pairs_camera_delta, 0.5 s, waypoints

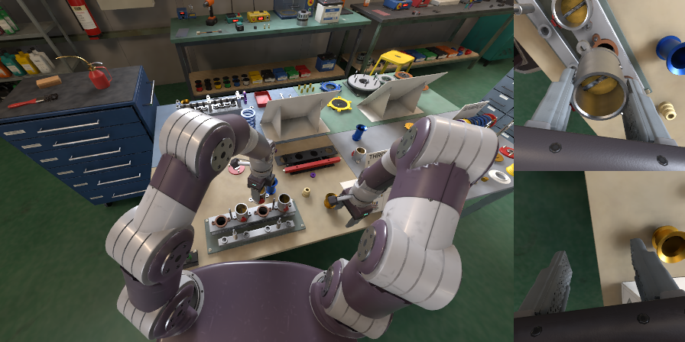R 321 163 723, -1 61 79, -32 -75 58, 62. L 10 75 728, -2 62 79, 45 -70 56, 50. Base. Head 0 52. Camera 1607, 0 -61 -79

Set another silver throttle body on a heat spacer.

R: position x=+0 y=+0 z=+0 rotation rx=-0.3 ry=+0.1 rz=-0.4 | L: position x=+8 y=+45 z=+61 rotation rx=+0.3 ry=+2.8 rz=+2.1 grip=-10 | base forward=+0 left=+0 turn_left=+0.0 | head pan=+0.1 tilt=+0.0
